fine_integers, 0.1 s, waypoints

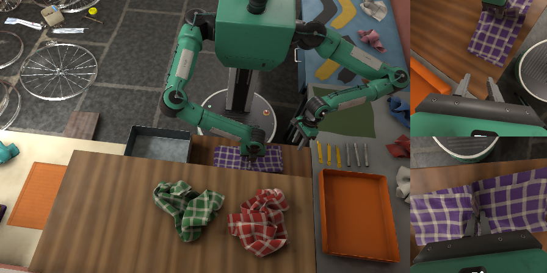R 524 63 14, 1 0 -100, -12 99 0, 8. L 459 266 103, 38 -14 -91, -89 -34 -31, 40. Base. Camera 1091 -61 1277, -46 -7 -88, -14 99 -1
52357,6320,1396,-1907,31275,-57,841,45882,26633,10311,-24164,17372,-6066,4032,0,0,0

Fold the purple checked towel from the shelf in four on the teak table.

52369,6227,2970,-1923,31307,21,605,45874,26657,10245,-24168,17374,-6064,4032,-9,52,2
